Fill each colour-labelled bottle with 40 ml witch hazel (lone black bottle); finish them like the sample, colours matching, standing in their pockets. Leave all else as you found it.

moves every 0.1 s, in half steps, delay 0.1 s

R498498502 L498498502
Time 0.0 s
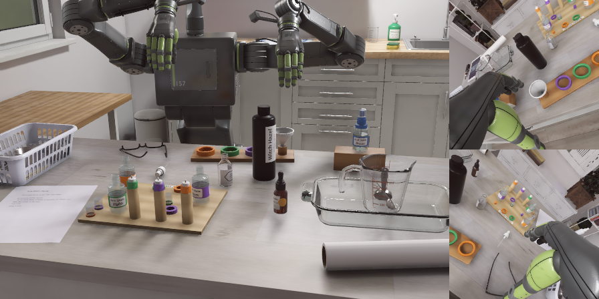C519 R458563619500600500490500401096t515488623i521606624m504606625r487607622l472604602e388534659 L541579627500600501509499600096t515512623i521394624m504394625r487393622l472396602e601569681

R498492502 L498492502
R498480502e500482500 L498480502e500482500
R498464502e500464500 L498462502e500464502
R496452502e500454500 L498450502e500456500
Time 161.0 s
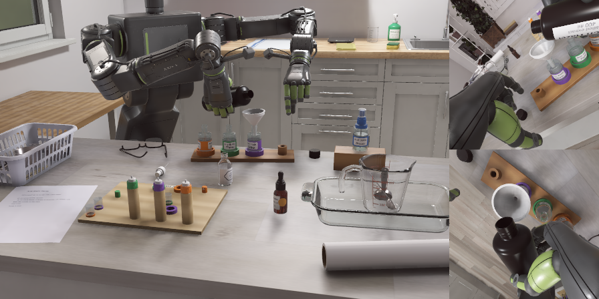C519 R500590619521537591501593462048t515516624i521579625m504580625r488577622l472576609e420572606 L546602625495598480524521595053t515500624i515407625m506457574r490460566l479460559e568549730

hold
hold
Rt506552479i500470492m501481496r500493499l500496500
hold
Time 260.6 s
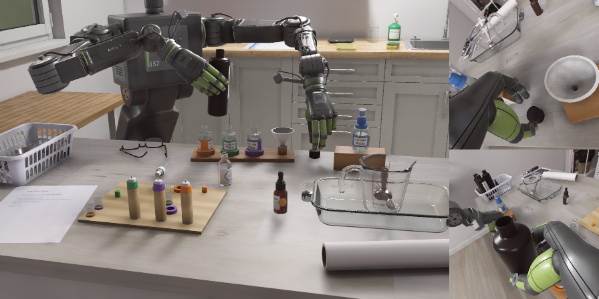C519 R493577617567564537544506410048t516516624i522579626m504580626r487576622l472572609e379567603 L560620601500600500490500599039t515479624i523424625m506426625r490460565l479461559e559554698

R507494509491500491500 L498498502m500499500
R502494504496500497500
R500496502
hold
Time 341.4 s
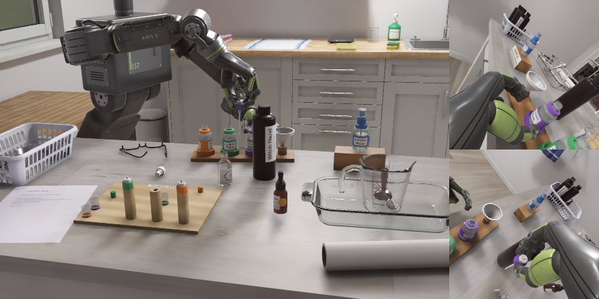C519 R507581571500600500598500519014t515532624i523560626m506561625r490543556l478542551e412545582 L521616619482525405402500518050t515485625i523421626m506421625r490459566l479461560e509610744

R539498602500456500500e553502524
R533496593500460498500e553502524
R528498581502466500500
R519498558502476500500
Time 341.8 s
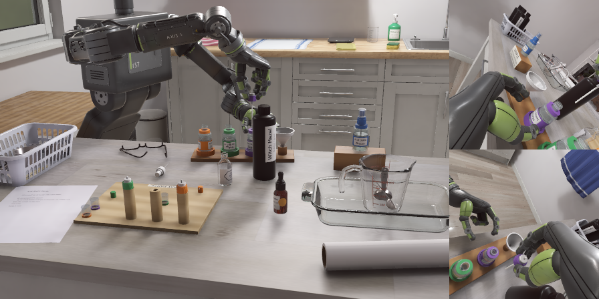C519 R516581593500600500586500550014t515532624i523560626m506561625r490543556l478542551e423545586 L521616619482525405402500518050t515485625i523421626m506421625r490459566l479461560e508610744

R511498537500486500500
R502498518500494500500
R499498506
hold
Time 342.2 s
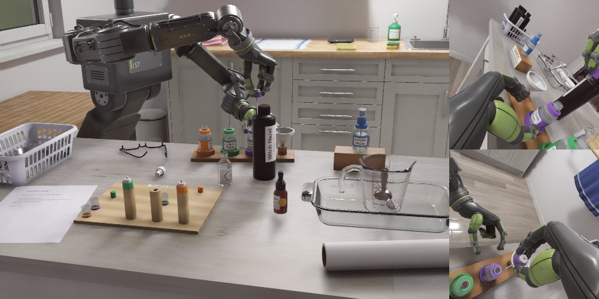C519 R519581601500600500579500561014t515532624i523560626m506561625r490543556l478542551e428546589 L521616619482525405402500518050t515485625i523421626m506421625r490459566l479461560e508610744

hold
hold
hold
L498498502
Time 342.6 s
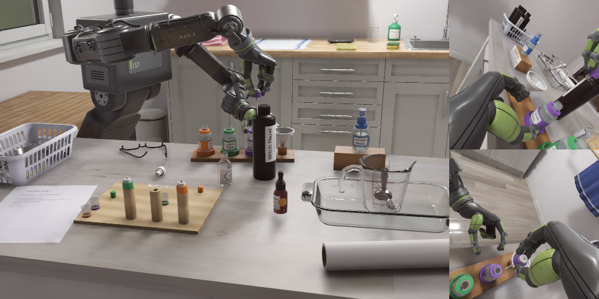C519 R519581601500600500579500561014t515532624i523560626m506561625r490543556l478542551e428546589 L521616619482525405402500518050t515485625i523421626m506421625r490459566l479461560e508610744

R498498500
hold
hold
hold
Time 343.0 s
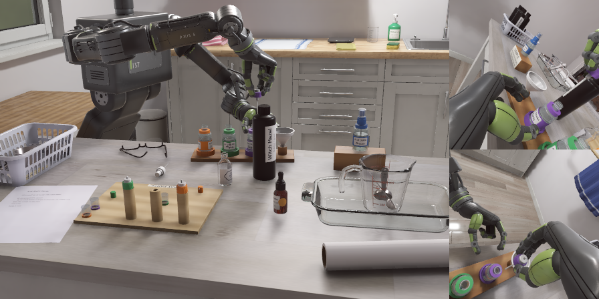C519 R519581601500600500579500561014t515532624i523560626m506561625r490543556l478542551e428546589 L521616619482525405402500518050t515485625i523421626m506421625r490459566l479461560e508610744

R496498500502500500500t503520493i498486495m500492497 L497498490
R492498501504500500500t503521493 L494498481
R490500499506500501500 L490496469502500498500
R488500499508500501500t504521493 L487496461
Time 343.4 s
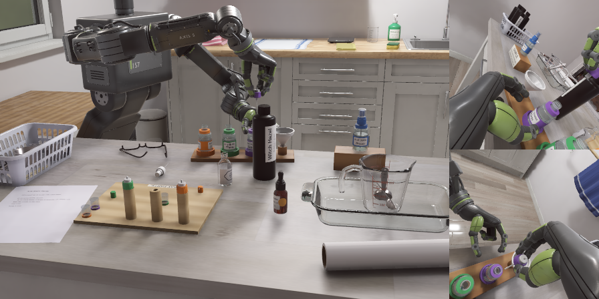C519 R519581601500600501579499561014t515532624i524560626m506561625r490543556l478542551e428547589 L521616618482525405402500518050t515485625i523421626m506421625r490459566l479461560e508610742

R490498499508500501500 L489496459
R492498501506500501500 L489496461e495498456
R496506502 L492496467e497496462
R498514502 L493496477e497496472
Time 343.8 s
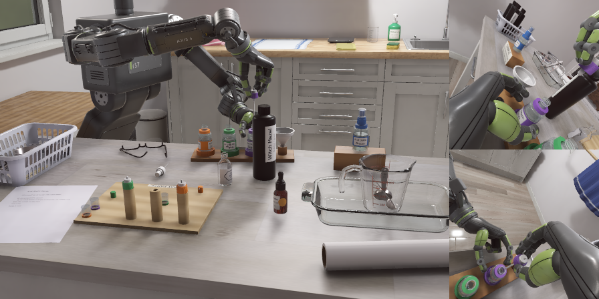C519 R517582601499600508579496561013t515532624i524560626m506561625r490543556l478542551e427548588 L518616608482526405402501518050t515485625i523421626m506421625r490459566l479461560e506610733

R498518502 L495496489
R498520502
R499522504
R499524504
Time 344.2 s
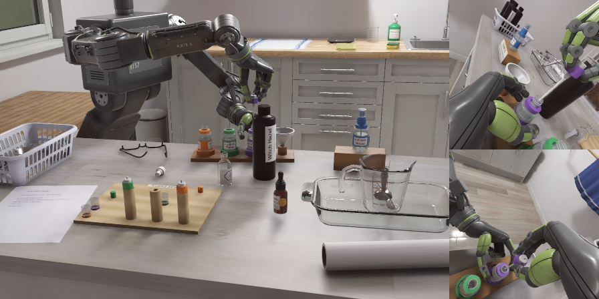C519 R517586601499600508579496561013t515532624i524560626m506561625r490543556l478542551e427550588 L518616604483526405402501518050t515485625i523421626m506421625r490459566l479461560e506610729

R498534502
R498542502e496520499 L500498502
R498540502e500516498
R498526502e500514500
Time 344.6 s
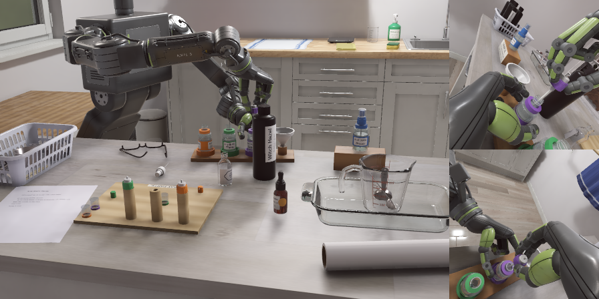C519 R517594601499600508579496561013t515532624i524560626m506561625r490543556l478542551e426554587 L518616605483526405402501518050t515485625i523421626m506421625r490459566l479461560e506610729

R498514502e502508500
hold
hold
R499498504
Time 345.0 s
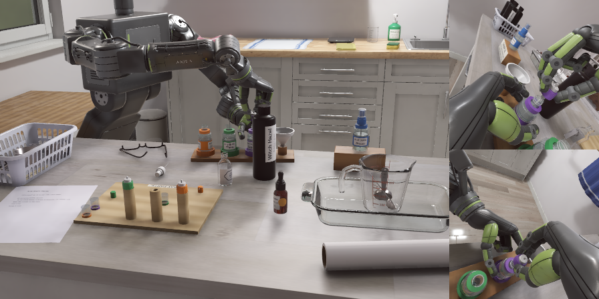C519 R517598601499600508580496561013t515532624i524560626m506561625r490543556l478542551e426555587 L518616604483526405402501518050t515485625i523421626m506421625r490459566l479461560e506610729

Ri497486494
hold
R498498502 L498498502
R498502502
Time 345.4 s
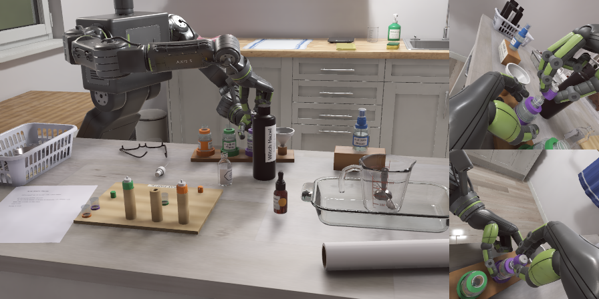C519 R517598601499600508579496561013t515532624i524560625m506561625r490543556l478542551e426555587 L518616604483526405402501518050t515485625i523421626m506421625r490459566l479461560e506610729

R498506502
R500508502
R500504502
R498502502
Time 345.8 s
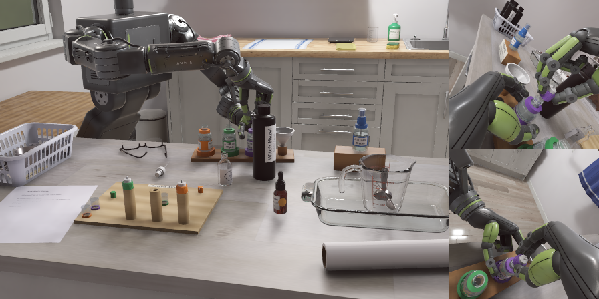C519 R517599601499600508579496561013t515532624i524560625m506561625r490543556l478542551e426556587 L518616605483526405402501518050t515485625i523421626m506421625r490459566l479461560e506610729

R498500502
R498502502
R498506502
R498508502
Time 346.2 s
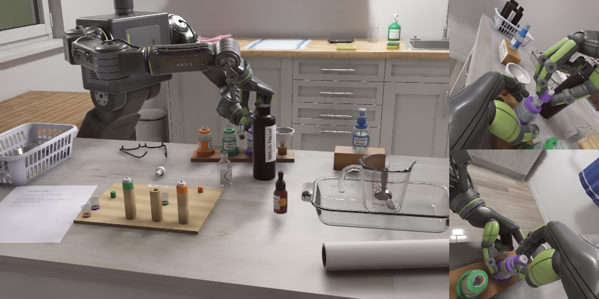C519 R517600601499600508579496561013t515532624i524560625m506561625r490543556l478542551e426557587 L518616605483526405402501518050t515485625i523421626m506421625r490459566l479461560e506610729

R498508502
R498510502
R498508502
hold
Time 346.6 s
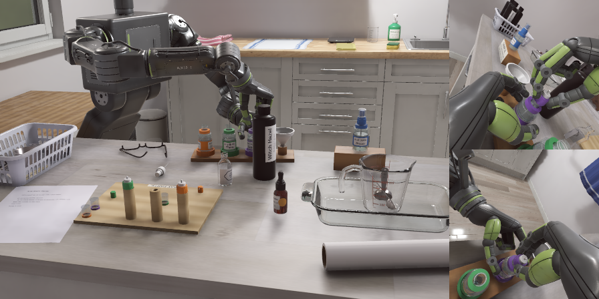C519 R517603601499600508579496561013t515532624i524560625m506561625r490543556l478542551e426558587 L518616604483526405402501518050t515485625i523421626m506421625r490459566l479461560e506610729

hold
hold
hold
hold
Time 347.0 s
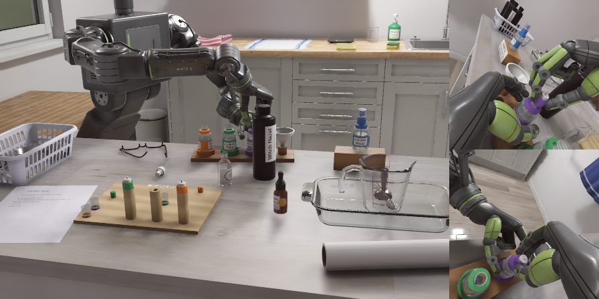C519 R517603601499600508579496561013t515532624i524560625m506561625r490543556l478542551e426558587 L518616605483526405402501518050t515485625i523421626m506421625r490459566l479461560e506610729

Lt500498500i500502500m500501500
Lt500495500i500505500m500505500
R500500504502502500500 Lt500494500i500505500
R500500504502504500500 Li500506500m500505500
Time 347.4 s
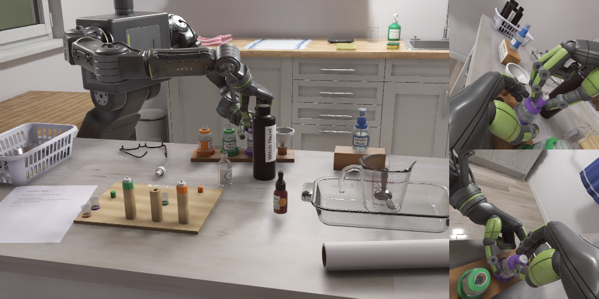C519 R517603601499600508579496561013t515532624i524560625m506561625r490543556l478542551e426558587 L518616605483526405402501518048t515485625i523422626m506421625r490459566l479461560e506610729

R498498502500510500500 Lt500495500i500507500m500505500
R496500502498528500500 Lt500496500i500503500m500505500
R498500502498546500500e468478482 Lt499495500i500501500m500505500
R498500502500558500500e464464484 Lt500496499i500505499m500502499
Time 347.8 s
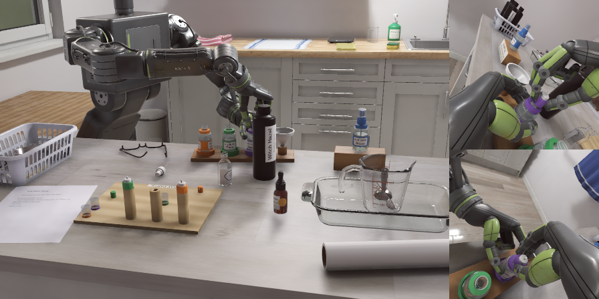C519 R517603601500600508586496552013t515532624i524560625m506561625r490543556l478542551e423558586 L518616604483526405402501518036t516478625i524428626m506428626r490459566l479461560e506610729

R497500504500566498500 Lt501488497i499510498m500506498r500500498l500500498
R499500504500568500500 Lt502480494i499514496m499510496r500500497l501500497
R499500504500566500500e497450504 Lt502478494i499514496m499511496
R499500504500566500500e512446513 Lt502478494i499515496m499512496r500500497l501499497
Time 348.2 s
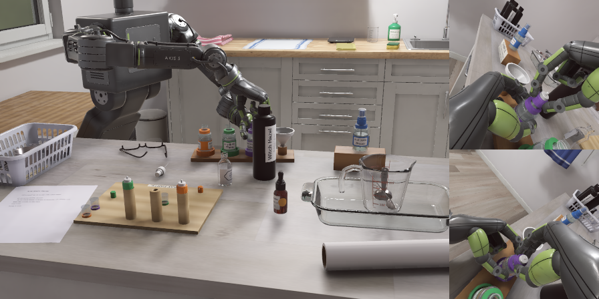C519 R517603601504600507599496514013t514532624i524560625m506561625r490543556l478542551e417549583 L518616604483526405402501518034t515477624i524429626m507428625r490459565l479461559e505609729

R499500504500568500500 Lr500500497
R498500502500576502500t506521493i497485494 Ll500500498
R498500502500584502500 Lr499500497l500500498
R500500502498590500500e561484537
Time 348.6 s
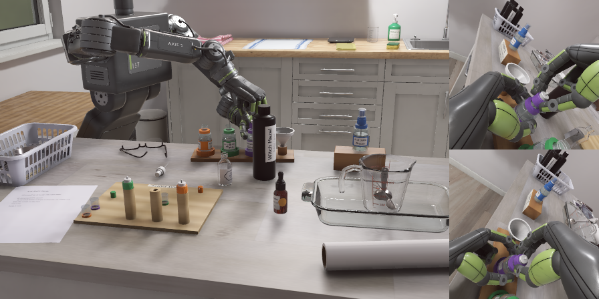C519 R517603601507600504590496457013t514532624i523560625m506561625r490543556l478542551e420540586 L518616604482526405402501518032t515476624i525429626m506429625r491459561l479460555e506610729

R500500504498596500500 Lt502477494r500499497l500499498
R500500504498600500500
R500500504500600500500e582508562
R500500502500600502500 Lr500499498l500499498
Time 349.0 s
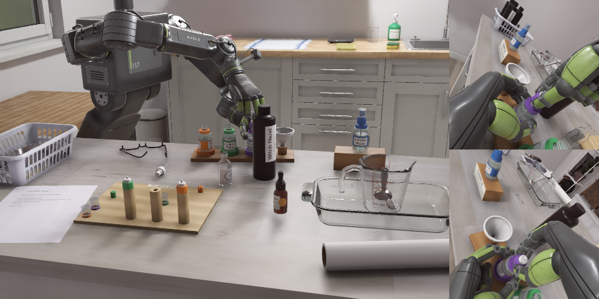C519 R517603601508600499542495409014t516531624i523560625m506560625r490543556l478542551e434538595 L518616604483526405402501518032t515476624i525429626m506429625r490459558l479460553e506610729

R500500502500598502500
R500500504500590502500t503521492i498486494m500494497e567526572
R499500504500574502500
R499500504500546500500
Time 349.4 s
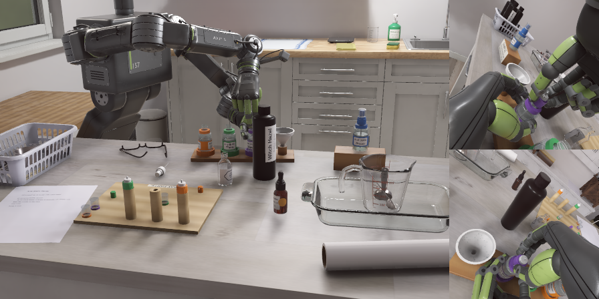C519 R517604601506600494473496404014t515531624i523559625m506560625r490543556l478542551e449542609 L518616604483526405402500518032t516476624i525429626m506429625r490458556l478459551e506610729

R496498502500518500500
Rt507521493
hold
R498498502
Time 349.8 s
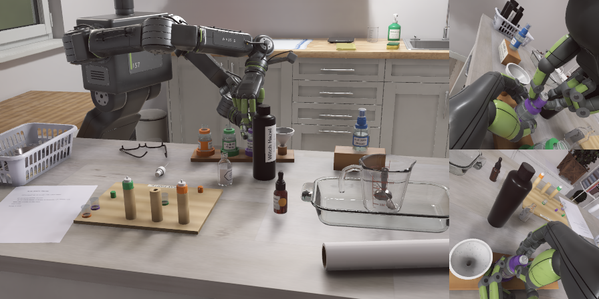C519 R517604601504600493454496411013t513531624i523559625m506561625r490543556l478542551e453544613 L518616605482526405402500518032t515476624i525429626m506429625r490458556l478459551e506610729

hold
hold
hold
Rt504512497i499492498m500496499
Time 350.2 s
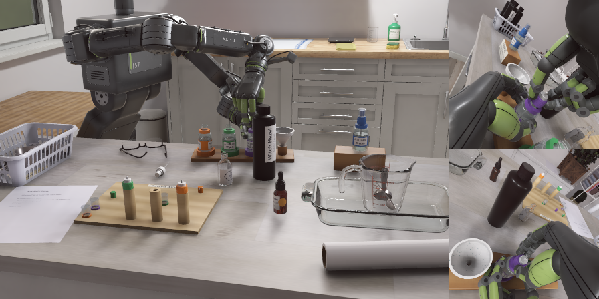C519 R517604601504600493454496411014t514531624i523559625m506561625r490543556l478542551e453544614 L518616605483526405402501518032t515476624i525429626m506429625r490458556l478459551e506610729

Rt500501500i500499500m500499500
R498498500500498500500t500498500i500502500m500502500
R498500500500490500500t500496500i500504500m500504500
R498500500500466500500t501492500i500510500m500509500r500499502l500499501
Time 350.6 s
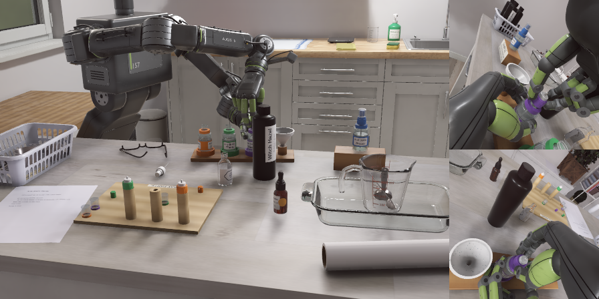C519 R517603601504600493455496411016t513529624i523560625m506562625r490543556l478542551e453544613 L518616605483526405402500518032t515476624i525429626m506429625r490458556l478459551e506610729

R496498500500440500500t502492500i500510500m500510500r500498504l501498503
R494496499500420500500t501495500m500506500r500497505l501497504
R494498501502410500500t501499500r500499506l500499505e436474437
R496498500502406500500i501501500l500499504
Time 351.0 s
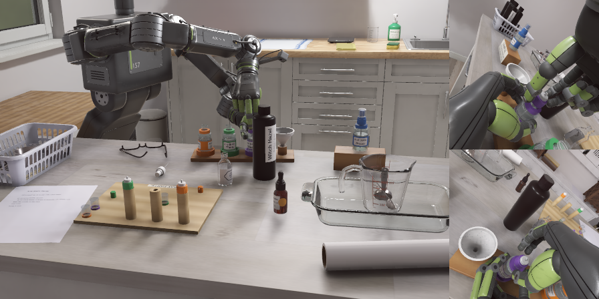C519 R517604601506600495486495401033t514522624i523570625m506571625r490541559l479540553e445540604 L518616605482526405402501518032t515477624i525429626m506429625r490458556l478459551e506610729

R496498500502406500500r500500504l500500503
R496498500502406500500e429504446
R498498500502406500500r500500502l501500502
R498498500502406498500e437510461
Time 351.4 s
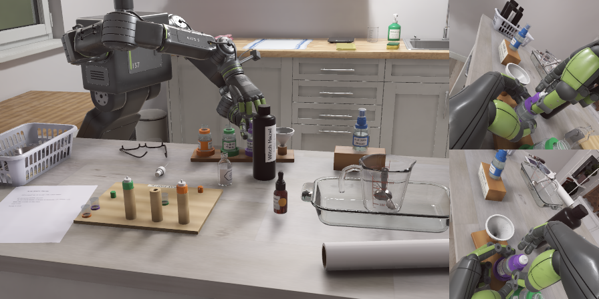C519 R517604601507600501561496421034t515522624i524571625m506572625r490540565l478539558e429538591 L518616605483526405402501518032t515477624i525429626m506429625r490458556l478459551e506610729

R498498500502410498500r500500501
R500496500500420498500e468512482
R500498500500430500500
R500498500502436500500
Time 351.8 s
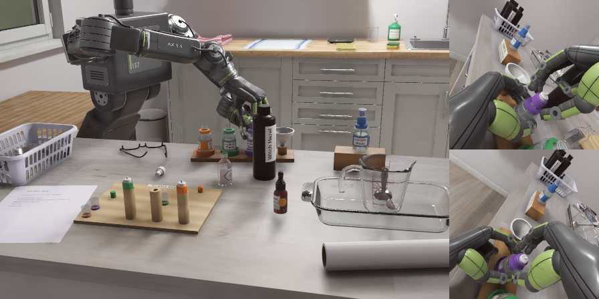C519 R517604601506600505597496476034t515522624i524571625m506572625r490540566l479539560e418540585 L518616604483526405402501518032t515477624i525429626m506429625r490458556l478459551e506610729

R502496502502436500500e501566492
R502496500500432498500e514584498 Le500500496
R500500500500432498500e527584509 Le500500496
R498498502500434500500
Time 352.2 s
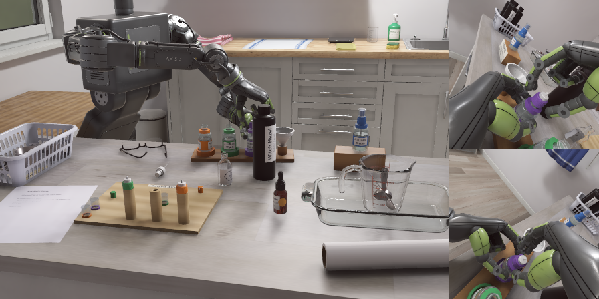C519 R517604601502600508597496524034t515522624i524571625m506572625r490540566l479539560e418552583 L518616604483526405402501518032t515477624i525429626m506429625r490458556l478459551e506610729

R498498502500440500500
R500496504500462498500
hold
hold
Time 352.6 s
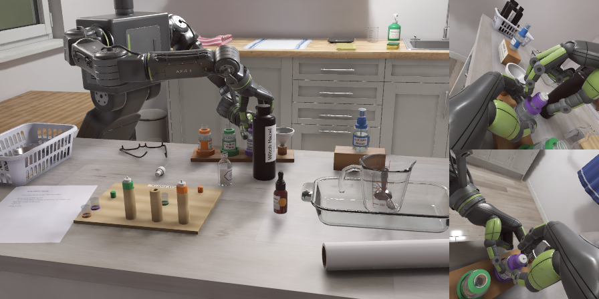C519 R517604601499600509580495560034t515522624i524571625m506572625r490540566l479539560e426560587 L518616604483526405402501518032t515477624i525429626m506429625r490458556l478459551e506610729

hold
hold
hold
hold
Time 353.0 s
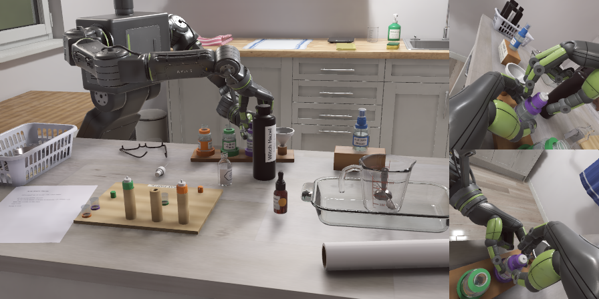C519 R517604601500600509579495561034t515522624i524571625m506572625r490540566l479539560e426560587 L518616604483526405402501518032t515477624i525429626m506429625r490458556l478459551e506610729

hold
hold
hold
hold
